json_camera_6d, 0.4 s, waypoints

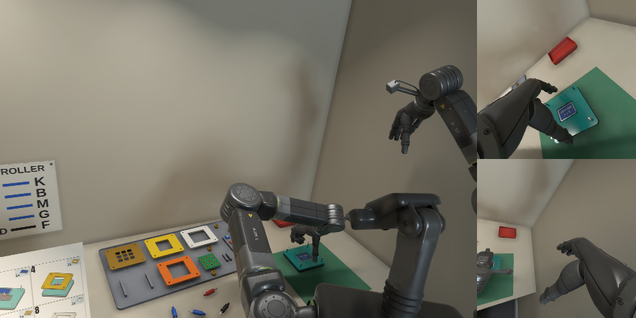R 466 -48 1008, -10 91 40, 14 -38 91, 96, tips 15 -12 123, 21 106 124, 4 106 125, -13 107 122, -28 104 102. L 233 315 1221, -10 91 39, 44 40 -81, 96, tips 15 12 123, 23 -101 126, 6 -106 125, -10 -40 66, -22 -39 60. Base. Camera 1599, 10 -91 -39
{"right": {"position": [0.466, -0.048, 1.008], "rotation": [-0.985, -0.149, 0.090, 0.142, -0.381, 0.914], "gripper": 0.096, "thumb": [0.015, -0.012, 0.123], "index": [0.021, 0.106, 0.124], "middle": [0.004, 0.106, 0.125], "ring": [-0.013, 0.107, 0.122], "little": [-0.028, 0.104, 0.102]}, "left": {"position": [0.233, 0.315, 1.221], "rotation": [0.892, -0.089, 0.443, 0.439, 0.396, -0.806], "gripper": 0.096, "thumb": [0.015, 0.012, 0.123], "index": [0.023, -0.101, 0.126], "middle": [0.006, -0.106, 0.125], "ring": [-0.010, -0.040, 0.066], "little": [-0.022, -0.039, 0.060]}, "base": [0.000, 0.000, 0.000]}

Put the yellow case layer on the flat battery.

{"right": {"position": [0.466, -0.048, 1.008], "rotation": [-0.985, -0.149, 0.091, 0.141, -0.380, 0.914], "gripper": 0.096, "thumb": [0.015, -0.012, 0.123], "index": [0.021, 0.106, 0.124], "middle": [0.004, 0.106, 0.125], "ring": [-0.013, 0.107, 0.122], "little": [-0.028, 0.104, 0.102]}, "left": {"position": [0.175, 0.296, 1.208], "rotation": [0.888, -0.092, 0.450, 0.447, 0.395, -0.802], "gripper": 0.067, "thumb": [0.015, -0.008, 0.124], "index": [0.024, -0.089, 0.125], "middle": [0.006, -0.085, 0.125], "ring": [-0.010, -0.040, 0.066], "little": [-0.021, -0.040, 0.059]}, "base": [0.000, 0.000, 0.000]}
